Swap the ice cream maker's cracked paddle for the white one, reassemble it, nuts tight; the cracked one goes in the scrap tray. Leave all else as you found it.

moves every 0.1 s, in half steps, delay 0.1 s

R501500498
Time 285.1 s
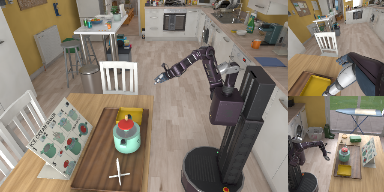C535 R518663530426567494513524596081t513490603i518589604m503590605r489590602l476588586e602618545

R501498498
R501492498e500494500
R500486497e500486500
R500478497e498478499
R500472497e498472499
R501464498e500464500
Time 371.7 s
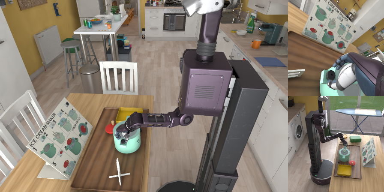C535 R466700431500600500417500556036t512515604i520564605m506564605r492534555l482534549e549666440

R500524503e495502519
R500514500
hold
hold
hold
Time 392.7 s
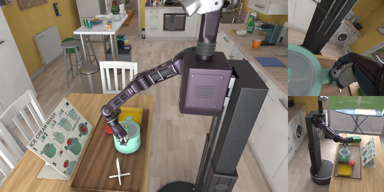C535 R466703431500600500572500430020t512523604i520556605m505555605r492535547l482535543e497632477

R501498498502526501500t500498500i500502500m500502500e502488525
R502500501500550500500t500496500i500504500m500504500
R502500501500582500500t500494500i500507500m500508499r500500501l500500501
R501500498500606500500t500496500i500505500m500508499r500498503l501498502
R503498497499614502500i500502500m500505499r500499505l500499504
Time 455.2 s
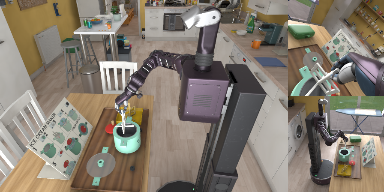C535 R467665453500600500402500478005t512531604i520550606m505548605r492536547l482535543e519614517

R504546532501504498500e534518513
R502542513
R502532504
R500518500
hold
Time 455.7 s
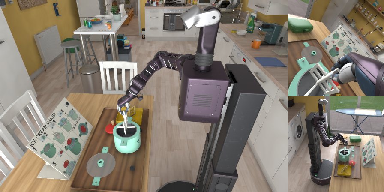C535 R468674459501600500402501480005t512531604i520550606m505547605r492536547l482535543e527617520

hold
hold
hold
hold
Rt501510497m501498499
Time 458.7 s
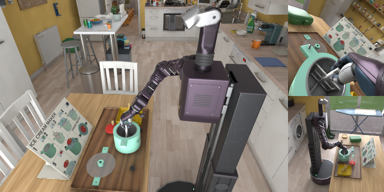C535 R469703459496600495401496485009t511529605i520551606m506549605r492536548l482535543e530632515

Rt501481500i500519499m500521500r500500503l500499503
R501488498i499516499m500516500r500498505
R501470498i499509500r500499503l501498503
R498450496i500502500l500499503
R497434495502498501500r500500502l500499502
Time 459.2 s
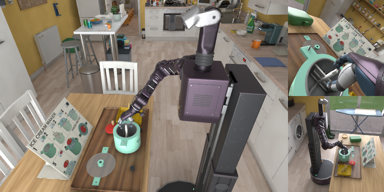C535 R469699459496600495401495485047t512510605i520569605m506569605r492535553l482533547e530631516

R484440481506494502500
R467464462512488502500l500500501
R448496438517482504500r500500501l500500501e427512459
R435518425520478507500r500499501
R429530419522476508500l500500501
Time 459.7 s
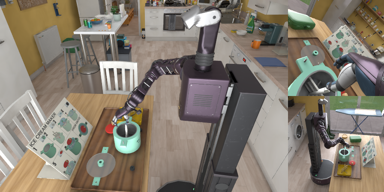C535 R461691451494600504403495475048t512509605i520569605m506569605r492535555l482532549e522629513

R429532419523476507500
R432534419523476507500
R432534419522476508500e430514410
R435538422522476508500
R440546429520478507500
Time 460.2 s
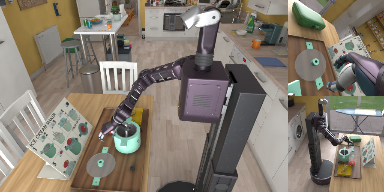C535 R443699432486597521411496455048t512509605i520569605m506569605r492534555l482532550e502635493

R449556439516482506500
R461566454513486506500
R475570468509490505500
R486568480506492502500
R493558489
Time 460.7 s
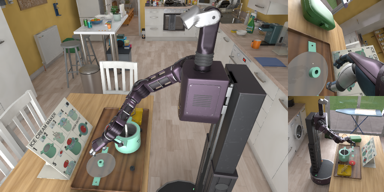C535 R432714420479593530417500443048t512509605i520569605m506570605r492534555l482532550e494641471

R498542496
R503526497
R504512498
R503504500
hold
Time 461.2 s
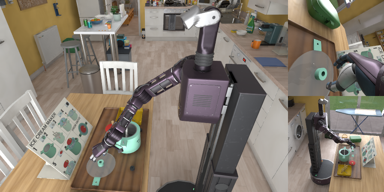C535 R431722419478593530418500442048t512509605i520569605m506570605r492534555l482532550e496646464

hold
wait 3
R503516497
R505534497502500501500e505512478
R505548497
R503546497
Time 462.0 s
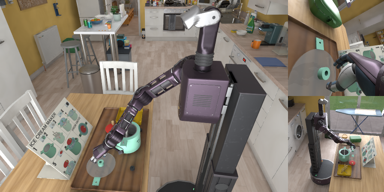C535 R431727420478593531418500442048t512509605i520569605m506570605r492534555l482532550e497647462

R503540497
R501528498
R501514498
hold
hold
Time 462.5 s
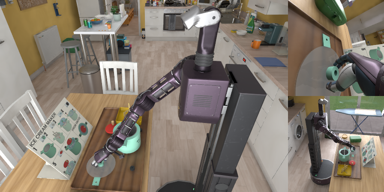C535 R432734419478593531418500442048t512509605i520569605m506570605r492534555l482532550e499651455

R501500498
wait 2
Rt501505500i500495500m500495500
hold
Rt500505500i500495500m500495500
Rt500504500i500495500m500495500
Rt500504500i500495500m500495500
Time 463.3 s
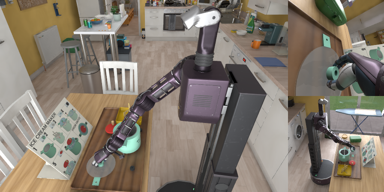C535 R432734419478593531418500442037t513514605i520564605m506564605r492534555l482532550e499652455

Rt500504500i500495500m500495500
Rt500505500i499500500m500495500
Rt500502500i499498500m500499500
Rt501508499i499495499m500497499r500500499l501501499
Rt501514497i499492499m499494498r500500497l501500498
Rt501516496i499491498m499493497l501500498
Rt501517496i499490498m500491497l500500498
Rr500500498l500500498
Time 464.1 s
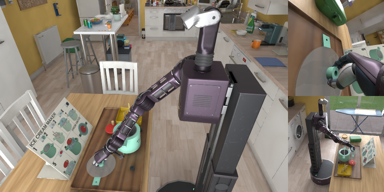C535 R432734419478593531418500442030t513518605i520560606m505559605r492534553l483533548e499652455

Rr500500498
Rr500500498l501500498
hold
Rr499500498l500500498
hold
R504498498
Rt500516496r500501499l500501499
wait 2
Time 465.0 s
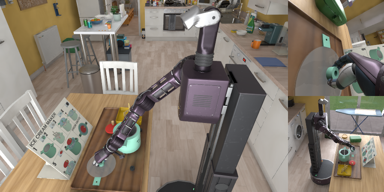C535 R432734419478593531418500442030t513517605i520560606m506559605r492533549l482533544e499652455

R501494498
R501480498m499492498r500501499l500501499e498480499
R500464500e500462497
R501452498e500452497
R503452497e500454500
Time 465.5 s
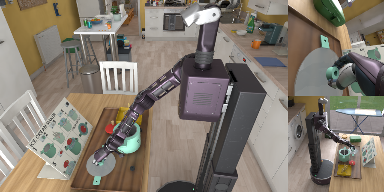C535 R432731420478593531418500442029t512517605i520560606m505559605r492535548l482535543e499648455

R501460498e501460498
R500478500t502516496r500501499
R501494498
hold
hold
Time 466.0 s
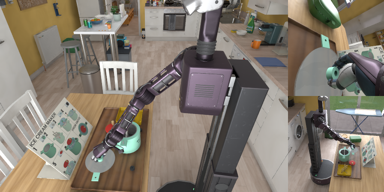C535 R432724419478593531418500442029t512517604i520560606m505559606r492536547l482535543e499641455

hold
R501480498
R501458498
R504436501
R507422504
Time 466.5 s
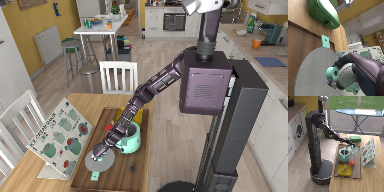C535 R432720419478592531418500442029t513517604i520560606m505559606r492536547l482535543e498639458

R512414510e483456567
R519414518e486452569
R528420526
R536428535
R544442545
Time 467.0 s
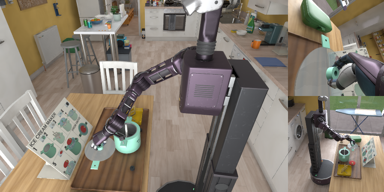C535 R435700423477592531418499442029t513517604i520560606m505559606r492536547l482535543e495629475

R550452552
R559462560501502498500
R565472568e544476579
R572482573e554476579
R575486576500502500500t500516496e562478578
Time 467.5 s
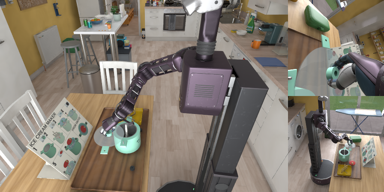C535 R448689437478592531418500443029t513517604i520560606m505559606r492536547l482535543e503623494

R576488577e570478575
R573490575500502497500e571478568
R559496560500502497500e561480552
R543506542
R525514523
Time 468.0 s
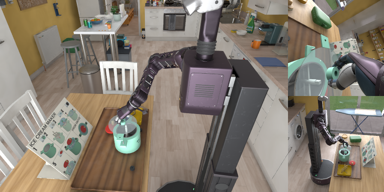C535 R466686455479593531417500444029t511517604i520559606m505559606r492536547l482535543e519618512

R511518509
R503512503
hold
hold
hold
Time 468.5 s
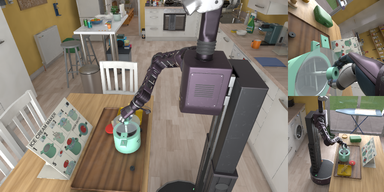C535 R469689459479593531417500444029t511517604i520559606m505559606r492536547l482535543e523618514

hold
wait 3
R498512496496506502500
R497524495495510503500
R497530495496508502500t502517496
R500528497
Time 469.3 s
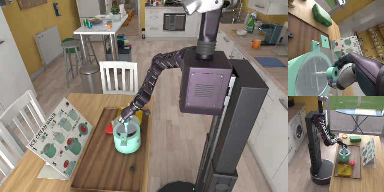C535 R469692459480593530415498447029t511517604i520559606m505559606r492536547l482535543e523620513

R501526498
R503522500
R503514497
hold
hold
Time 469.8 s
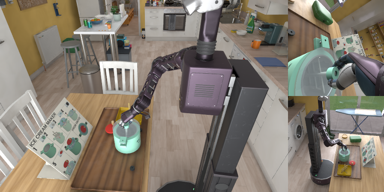C535 R469698459480593529414498448029t512517604i520559606m505559606r492536547l482535543e524624511

hold
hold
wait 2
R500498500498498499500
R502500501
R502506501
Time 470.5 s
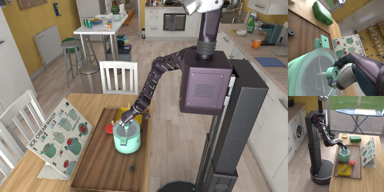C535 R469698459480594529415498448029t512517604i520559606m505559606r492536547l482535543e524624511

R501514498
R500518497
R500518497
R501516498t503516497
R501514498e498504496
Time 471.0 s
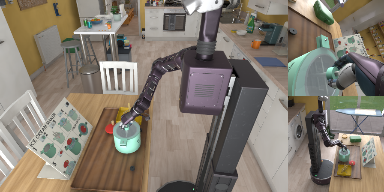C535 R469702459480594528415498447029t512517604i520559606m505559606r492536547l482535543e524625510

R501510498e497502497
R500504497e498500499
hold
hold
hold
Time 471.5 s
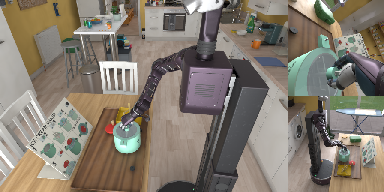C535 R469703459480594528415498448029t512517605i520559606m505558605r492536547l482535543e523626509

Rt501509499i499495499m500496499
R501502498500498500500t501500500i500500501m500499500
R501502498500500500500t500498500i500502500m500502500
Rt500496500i500504500m500504500
Rt500492499i500510499m500511499r500500501l500500501
R500498497i500511499r500498505l501498502
R500480497t501497500i500510499m500506500r500499504l500498504
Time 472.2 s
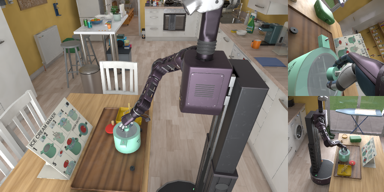C535 R469704459480594528415498447043t512510604i520566605m505566605r492536547l482535543e524626509

R500460497i500503500r500498504l500499503
R501440493499502502500i500499500r500499504l500500502
R504436483497510500500t500501500i500497500r500500504l500501503e494476510
R508458450488528498500i500498500m501499500e477508483
R514488421483544496500l501500503
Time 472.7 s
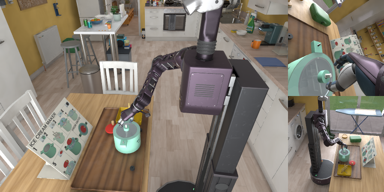C535 R469692457481594528413496451048t513509604i520570605m505570605r492534554l482533548e523622512

R514506421484542497500
R511508441488530498500
R508506460493522499500
R507506464493520499500
R507504454492518501500e528562458
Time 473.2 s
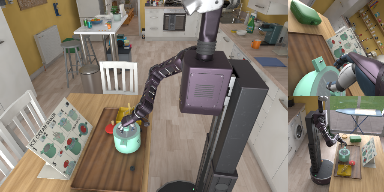C535 R472693441490597521402495479047t513509604i520569605m506569605r492534555l483533550e518632501

R504500446490516502500e585610436
R503498450490514502500e639640400
R508508481496518499500e652620385
R512516495500520497500e608574403
R509514489498518499500e559538430
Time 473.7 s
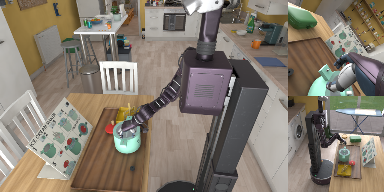C535 R473694432494599514400495495047t513509604i520569605m506569605r492534555l483533550e539657482

R504508477497514500500e536526436
R502508473496514499500e533522436
R505508473496514499500e529518438
R507512464494520500500e528514429
R509528445490530499500e528512411
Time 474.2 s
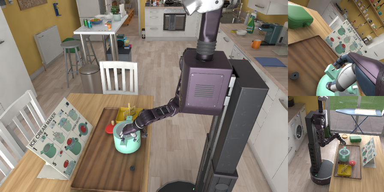C535 R475696427497599511400496508047t513509604i520569605m506569605r492534555l483533550e550664465

R511548434487536500500
R513562435487534500500
R510572448490526499500
R507582464493520499500
R504586477496514499500e487500484
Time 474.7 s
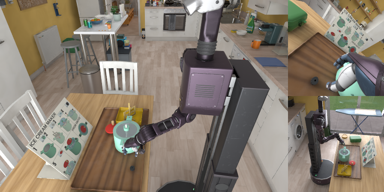C535 R478710413499600502406499534047t513509604i520569605m506569605r492534555l483533550e555666446

R502578488497506500500e479500500
R500564497497502500500e477500509
R500546500
R500530500
hold
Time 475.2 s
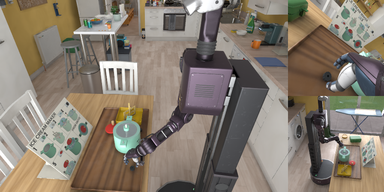C535 R478727410500600500408500539047t513509604i520569605m506569605r492534555l483533550e551665444

hold
hold
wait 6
R498502499
hold
hold
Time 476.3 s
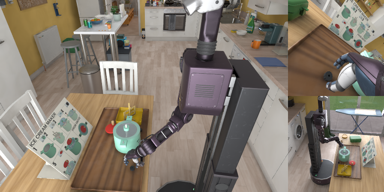C535 R478728410500600500408500539047t513509604i520569605m506569605r492534555l483533550e551665444

R498500499
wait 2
R501518498t500505500i500495500m500495500e488500505
R503534500e477498509
R503540500501500498500t500505500i500495500e478498505
R500532500t500504500i500498500m500498499l500500499
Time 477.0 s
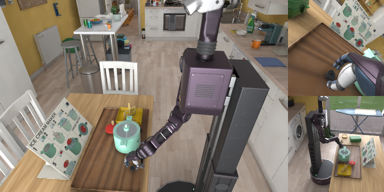C535 R478732410500600500408500539039t513513604i520565605m506565606r492534555l483533550e548665444

Rt500499500i500501500m500499500l500499500
R498506499t500505499i500498500m500497499l500500499
Rt500499500i500499500m499500500l500500501
Rt500499500m500501500
Rt500498500
Rt500505500i500496500m500496500
R501500498t500505500
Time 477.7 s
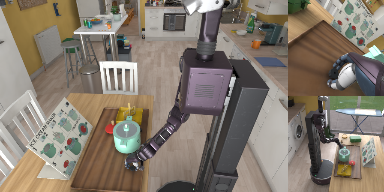C535 R478736410500600500408500539036t513515604i520563605m505564605r492534555l482533551e546665444

Ri500496500m500495500l500500499
Rt500504500i500496500m500496500
Ri500496500m500496500
Rt500504500i500496500m500496500
Rt500499500i500501500m500498500
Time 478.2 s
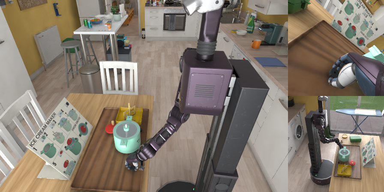C535 R478736410500600500408500539024t513521604i520557605m505557605r492534555l482533550e546665444

Rt500504499i500499499
Rt501509498i500497499m500497499r500500498l500500498
Rt501511497i499495499
R498490499t500507499i499497500r500500498
R498470499t500507498i499495499m500496498r500500498l501500498
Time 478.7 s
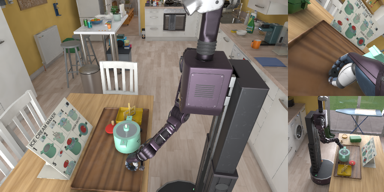C535 R478736410500600500408500539021t513522604i520557605m505556605r492534554l482533548e546665444

R500448500500498500500t500507499r500500498
R499430502500494500500r500500498l501500498
R499420504500488500500t500509498r500500498l500500498
R496414505500480500500t501511497i500495499m500496499r500500498e505502538
R495418506502472501500t501512497m500495499r499500498l500500498e497500547
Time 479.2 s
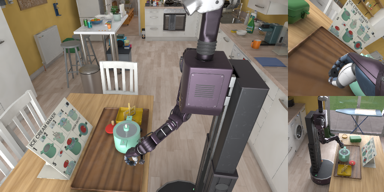C535 R478722411500600500406500535021t513522604i520556605m505555605r492534551l483533546e550666448

R494426508502464501500t501511497r499500498l500501498e488496555
R493436512501454498500i499494498r500501498
R491448514501446498500
R489458517500438500500
R487468518498430499500
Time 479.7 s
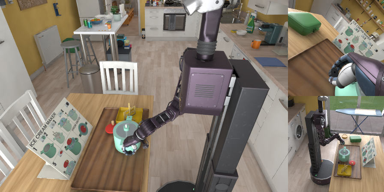C535 R477704413500600501400500502021t513523604i520556605m506555605r492535548l482534543e547664462

R486474520498422499500i499494499r499501499l500501500
R485482521498416499500
R486486522500412500500
R485486524498412499500
R485486521498414499500
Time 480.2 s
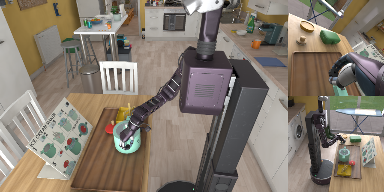C535 R474698418499600501421500438021t513523604i520556605m506555605r491536547l482535543e534654485

R483486523500414497500
R483486523500412497500
R482486524498412499500
R483486523498414499500
R485484521498412499500
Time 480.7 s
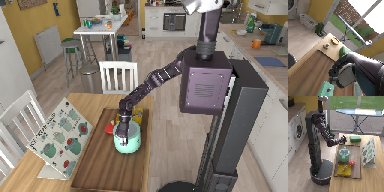C535 R470695424500600501485501401021t513523604i520556605m506555605r491536547l482535543e516638494

R486484520498412499500
R486486520500412500500e433460462
R489490517501424498500e432448463
R490496515501440498500e440448465
R494506510501460498500e460466469
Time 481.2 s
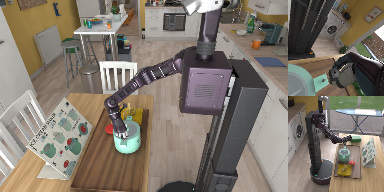C535 R467692430500600500555500416021t513523604i520556605m506555605r491536547l482535543e501628487

R496516505502478501500e478486476
R500516500502492501500e490498487
hold
R501502498
hold
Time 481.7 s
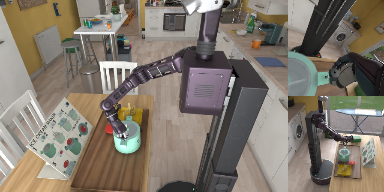C535 R466694432500600500570500429021t513523604i520556605m506555605r491536547l482535543e495624482

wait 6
R503498497
hold
hold
hold
R501510496
R501520496500498497500e496506483
R501524496e493504481
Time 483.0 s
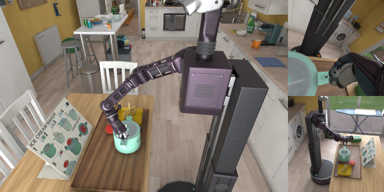C535 R466696431500600500570500428021t513523604i520556605m506555605r491536547l482535543e495624482

R500518497e493500486
R500514497
R501512498
R503510497
R503510497
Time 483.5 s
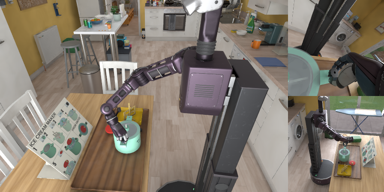C535 R466700431501600500570499429021t513523604i520556605m506555605r491536547l482535543e494626479

R500510497
R500510497
hold
R503502497
hold
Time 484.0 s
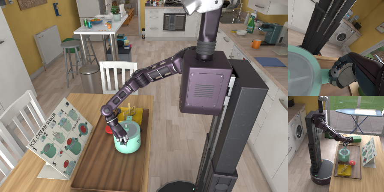C535 R466702431501600500571499429021t513522604i520556605m506555605r491536547l482535543e494627477

hold
R503500497500524500500t501513497i499493498m499494497r500501500
R501500498501552498500
R501500498503584500500t501514496e539498569
R501500498502604501500t502514496
R501500498500606503500
